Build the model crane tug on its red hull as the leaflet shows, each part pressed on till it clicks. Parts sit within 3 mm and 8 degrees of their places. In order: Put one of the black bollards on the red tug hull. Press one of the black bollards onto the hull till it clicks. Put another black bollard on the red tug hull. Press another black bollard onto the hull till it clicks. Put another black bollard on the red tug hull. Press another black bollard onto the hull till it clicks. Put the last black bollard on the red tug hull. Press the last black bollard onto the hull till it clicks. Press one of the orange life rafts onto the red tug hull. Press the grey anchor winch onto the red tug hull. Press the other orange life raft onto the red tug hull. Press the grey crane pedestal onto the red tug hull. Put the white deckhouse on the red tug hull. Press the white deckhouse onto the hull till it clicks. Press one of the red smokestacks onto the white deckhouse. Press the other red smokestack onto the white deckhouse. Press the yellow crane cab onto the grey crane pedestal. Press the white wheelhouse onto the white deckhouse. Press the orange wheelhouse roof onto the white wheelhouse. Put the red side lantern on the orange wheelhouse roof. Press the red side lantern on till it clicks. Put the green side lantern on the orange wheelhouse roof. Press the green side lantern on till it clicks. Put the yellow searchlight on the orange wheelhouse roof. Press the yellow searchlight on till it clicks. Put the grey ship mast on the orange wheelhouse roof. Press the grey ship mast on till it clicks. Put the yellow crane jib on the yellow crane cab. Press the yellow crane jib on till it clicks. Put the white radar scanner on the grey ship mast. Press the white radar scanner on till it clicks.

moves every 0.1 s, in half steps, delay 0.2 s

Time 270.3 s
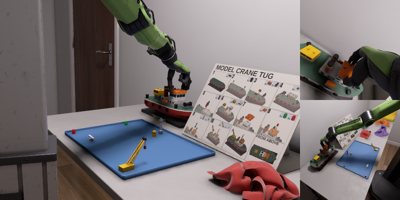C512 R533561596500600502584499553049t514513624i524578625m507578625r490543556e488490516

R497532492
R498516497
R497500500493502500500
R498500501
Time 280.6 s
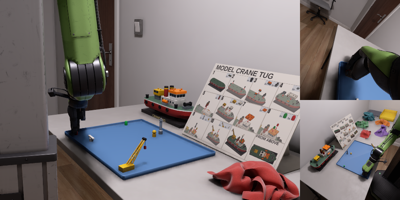C512 R435589539501600501482499598007t516536624i523556625m507561626r490542557e462526446

Ri501502500r500499505
R500502500
R502510499498502501500
R504516495r500500501
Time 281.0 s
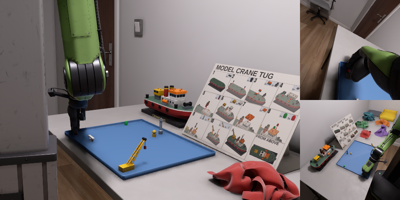C512 R435589539501600501482499598016t515531624i524562625m506563625r490540564e462526446

R503512498498502501500
hold
Rt499499500
hold
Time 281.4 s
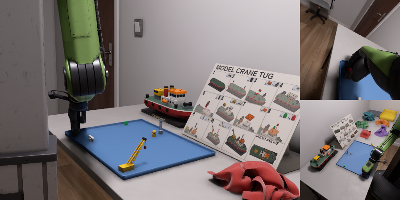C512 R435591539500600500483500599017t516531624i524563625m507563625r490540566e462526447

Rt499504500i500495500m500496500
hold
R502502499t500504500i500495500
Rt500505500i500494500m500496501
Ri500495500m500496501
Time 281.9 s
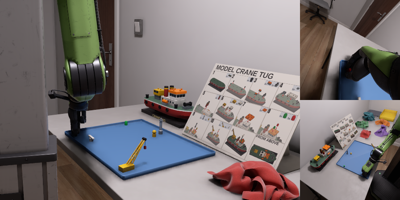C512 R435591539500600500484500599011t515533624i524559625m507560625r490540566e462526447

Rt500505500i500494500m500495500
Rt500502499i499498499m500499499
Rt501507497i499497498m500498498r500500499
Rt501511496i499496498m499496497r500500497
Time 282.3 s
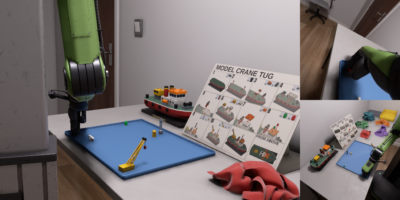C512 R435591539500600500484500599005t515535625i524554626m507557626r490540566e462526447

hold
R500496500t501509497r500500497
R502474503500502500500t501508498r500500497
R508450511502504499500
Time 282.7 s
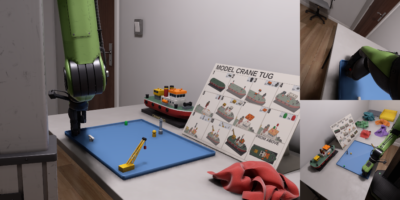C512 R436591539500600500484500599003t515537624i524553625m506557625r490540563e462526447

R522438536503508498500i498496498r500500497
R536438561503514498500
R546444581503518498500t500508497r500501497
R552454586503520498500
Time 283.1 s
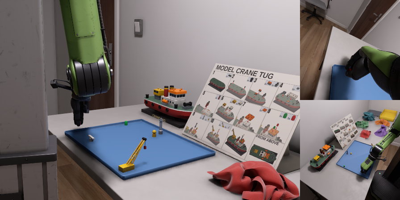C512 R439581544501600502488499599003t515537624i524554625m506557625r490540560e465526448

R558462587502522496500
R563464583502524496500r500501498
R570466580502526496500
R575466576502528496500
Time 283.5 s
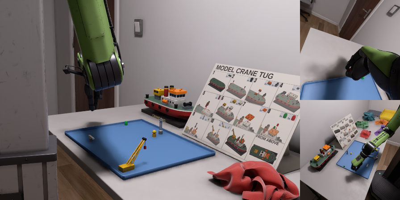C512 R449572561503600503503497600003t515537624i523554625m506557625r490541557e470525463

R581466571500528497500r499501499
R586468565500530497500
R592470559500532497500
R594468552500534497500
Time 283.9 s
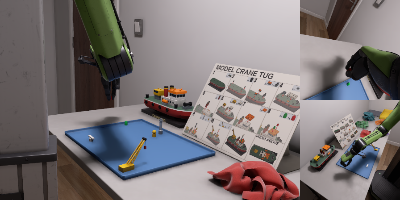C512 R465565577505600502523496597003t515537624i523554625m506557625r490542556e476520479

R598468547499536498500
R600468540499536498500
R601468531499536498500t499507498
R601470524500538500500
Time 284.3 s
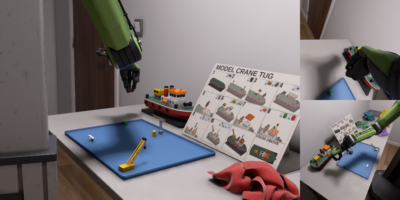C512 R484559588507600500546497589003t515537624i523554625m506557625r489543555e482514491

R599472515500538500500
R597472509500538500500
R596472501500536500500
R594474495500538500500
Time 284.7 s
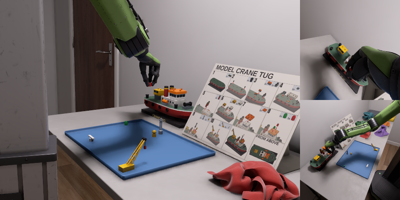C512 R507553593506600498571497570003t514537624i523554625m506557625r489543555e488504502

R590476490500538500500
R585476486503536500500
R573480487503530500500
R558484494504522499500
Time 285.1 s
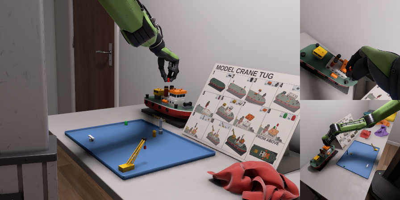C512 R524548592505600496586498552003t514537624i523554625m506557625r489543555e491498506

R533490498503512500500
hold
hold
hold
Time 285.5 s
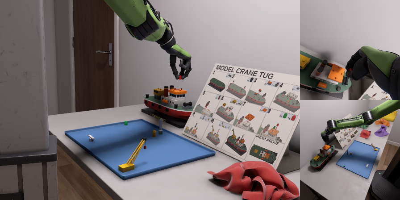C512 R534546591504600498592497539003t514537624i523554625m506557625r489543555e494493509

hold
B502500499
B511500496
B524500491
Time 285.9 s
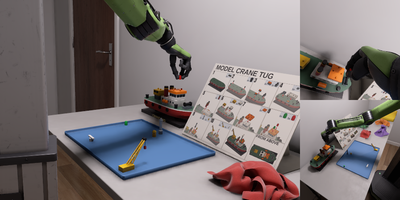C512 R534546591504600498592497539003t514537624i523554625m506557625r489543555e494493509

R498502504 B532500489
B529500492
B516500496
hold
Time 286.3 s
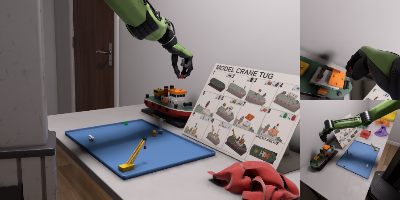C512 R536546597504600498593497537003t514537624i523554625m506557625r489543555e495493515

hold
hold
hold
hold
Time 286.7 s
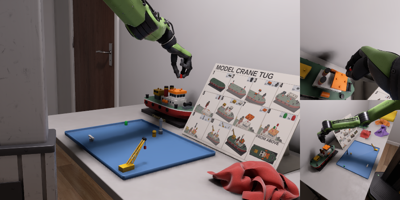C512 R536545598504600498593497537003t514537624i523554625m506557625r489543555e494493518

hold
hold
hold
R503524497501500502500t500512496i499495498m500494498r500500501
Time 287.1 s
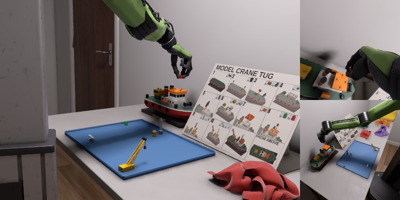C512 R536546599504600498593497536003t514537624i523554625m506557625r489543555e494493518

R506548501503500503500t500514495i499494498m500493497
R504554502504500505500
R503540500503500503500
R500524497503500503500
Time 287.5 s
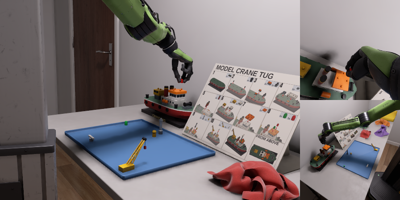C512 R536552599502600499593498536002t514538624i524553625m506557625r489543556e493493518

R499514498m500492496
hold
R500504500
R500502500
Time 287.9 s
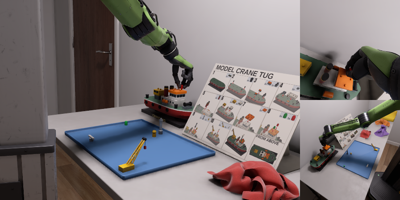C512 R536557599500600500593500536002t514538624i524553625m506557625r489543556e492493519

hold
hold
hold
hold
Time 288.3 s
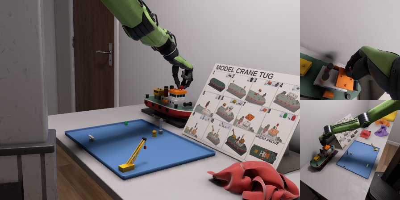C512 R537557599500600500593500536002t514538624i524553625m506557625r489543556e491493519

R498500501
hold
Rt502513495r500500499
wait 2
Rt500507498i499497499m500496498
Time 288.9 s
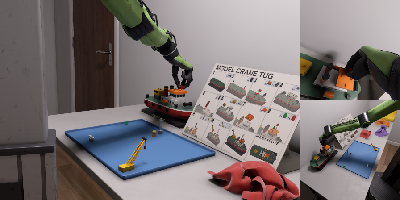C512 R536557599500600500593500536002t514538624i524553625m506557625r489543556e491493520

Rt499500500i500499500m500500501r500500501
Rt499498500i500501500m500502500
Rt500497500i500503500m500503500
Rt500497500i500504500m500503499
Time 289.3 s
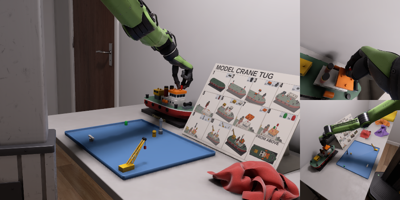C512 R536557599500600500593500536004t514537624i524554625m506558626r489543556e491493519

Ri500503500
Rt500499500i500504500r500499501
Ri500504500r500499505
R499490498500502500500t501499500r501498506
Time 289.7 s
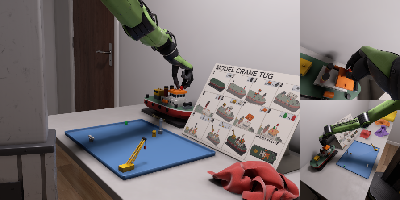C512 R536557599500600500593500536011t514534624i524558625m506561625r489543556e491493520

R499472498500508500500r501498506
R510468500500508500500r501499505
R527480501
R531496503r500500502
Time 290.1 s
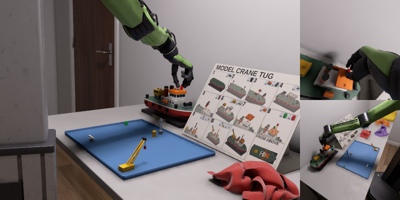C512 R536555599500600500594500534013t515533624i524561625m506561625r490541562e492493519

R518504501500498500500
R504508499
R499508498
R497510497
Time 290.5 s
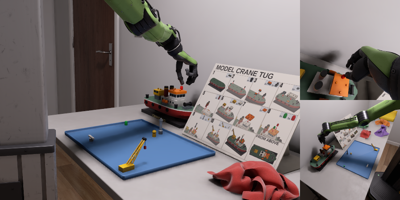C512 R541553599500600500594500533013t515533624i524561625m506561625r490540566e493490521

R497510497t500499501
R497514497
R499518496
R498522494498500501500t500497501
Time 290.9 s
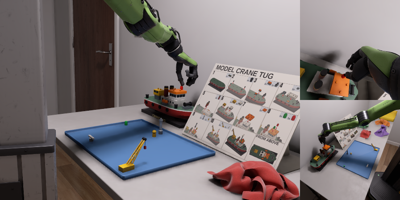C512 R541554599500600501594500534012t515534624i524561625m506561625r490540566e492490522

R499526493t500496501
R499526493t500495501
Rt501494502
Rt501493502
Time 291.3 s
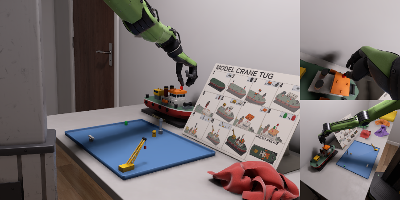C512 R540554599500600502594500534011t515535623i524561625m506561625r490540566e492490523

Rt501492502
Rt501491503
R502516493
R503496497496502498500t502490503
R496480501
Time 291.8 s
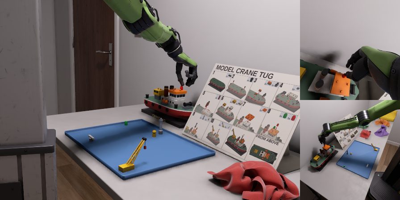C512 R540554599499600502594500534011t514535623i524561625m506561625r490540566e492489523

R482466499496500495500
R458464498497490493500t500502499
R432476501499478493500t499505498
R416496504501470494500t499506498
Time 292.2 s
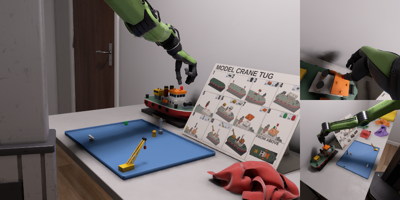C512 R539551600501600499594500533020t516526626i524561625m506561625r490540566e493491521

R412510499501466494500
R410518493501464494500
R408522484500464497500
R406524476502464499500
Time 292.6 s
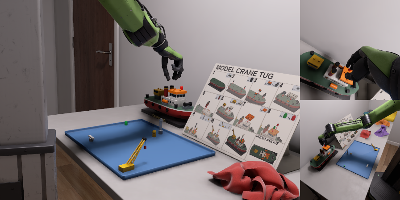C512 R524549599506600500586495551015t515531624i524561625m506561625r490540566e493499512

R404528467502464499500
R408532459500466500500
R413536452498468501500
R418540446497470503500
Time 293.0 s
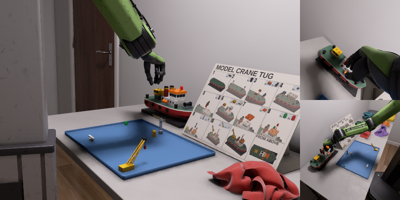C512 R505553594508600503570492571014t515532624i524561625m506561625r490540566e491508501

R422544442498470504500
R430550441498472504500
R438558442497474505500
R452562454495480504500
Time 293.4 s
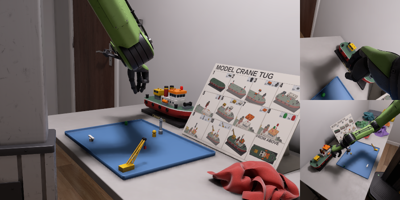C512 R488561583507600503552494585014t515532624i524561625m506561625r490540566e490514487

R472560474495486504500
R484546490500492503500
R493524498501496502500
hold
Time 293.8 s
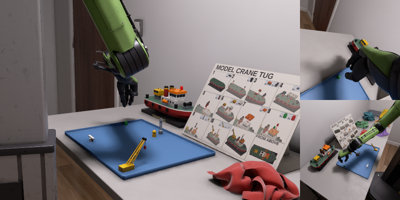C512 R479573573504600501539497592014t515532624i524561625m506561625r490540566e486518478

R500500500500500500500
hold
R500512500t500501500i499499500
R503536500498500501500t500506498i499496499m500497499r500500499
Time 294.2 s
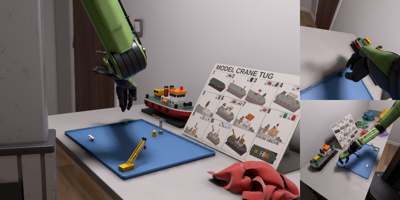C512 R478576573503600502537497593014t515532624i524561625m506561625r490540566e485518477

R504550499498500504500t500501500i500499500m500499500r500500501
R504552499498500504500i500501500m500501500
R502542499m500502501r500500501
R500530500t500498501
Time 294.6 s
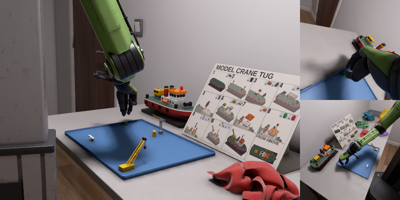C512 R479582573502600501537499593009t515535623i523559625m506560624r490540565e483519478

R500516500
R500508500500500500500
hold
hold
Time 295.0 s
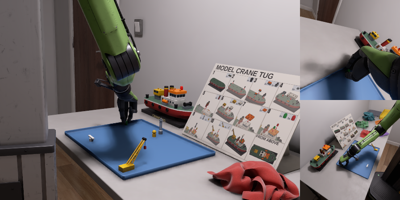C512 R479588573500600500537500593014t515532624i523560625m506562625r490540566e481520479

Rt500505500i501498501m500496500
Rt500506500i501497501m500495500
Rt500506500i500497501m500495500
R500506497t500506500i500495500m500495500
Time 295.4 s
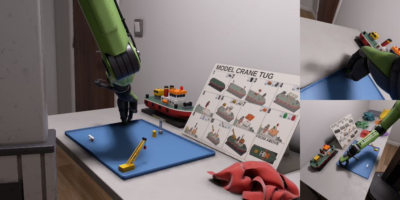C512 R479588573500600501536499593010t515534625i524559625m506560626r490540566e481520479

Rt500505500i500494500m500495500
Rt500501499m500499499
Rt500506498i499499499m500497498r500500499
Rt501509496i499499498m500495496r500500497
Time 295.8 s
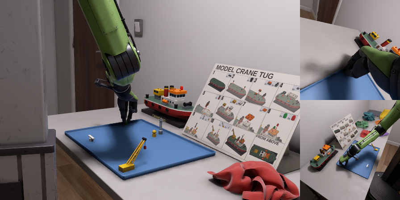C512 R479588573500600501536499593001t515538625i524554626m506556627r490540566e481520479

Rm500494497
R502504496t500509497i500498499m499493497r500500497
R502504493t499508498m499493498r500500497
R506504488t499507498r500500497
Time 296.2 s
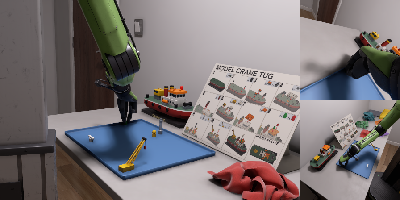C512 R479588573500600501536499593000t516540624i523554625m507557625r490540564e481520480

R506502482m500493497r500500497
R508504481
R508506481t500507498i499497499m500494497r500501497
hold
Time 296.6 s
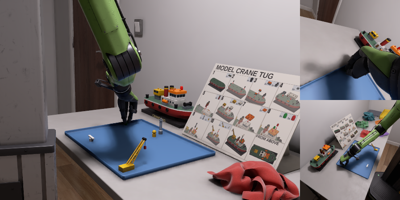C512 R479588571500600501537499593000t516541624i524554625m506556626r490540560e482520478

R504504492
Rr500501499
hold
R500500500500500500500
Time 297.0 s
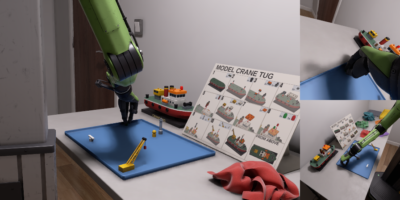C512 R480588570500600501537499593000t516542624i524554625m506556626r490541557e483519476

hold
hold
hold
Rr499501499
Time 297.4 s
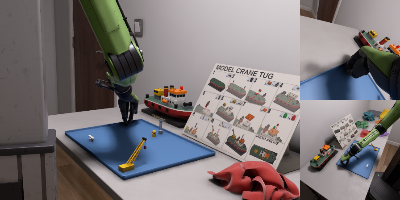C512 R480588570500600501537499593000t516542624i524553625m506556626r490542557e483519476

Rt500503499i499499500m500497498r500500501
Rt499496500i500504500m500502499r500499505
Rt499490500i500508500m500506499r500497507
Rt499489500i501509500m500506499r500498507
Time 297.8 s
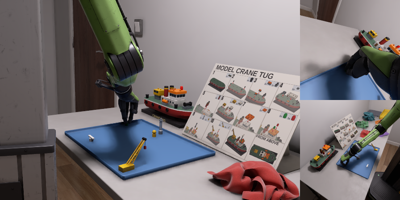C512 R480588570500600501537499593000t516541624i524554625m506557626r490542557e483519476

Ri500509501m500506500r500499505
Rt500497500i500505500m500503500
Ri499501500m500501500
R500500500m500499500
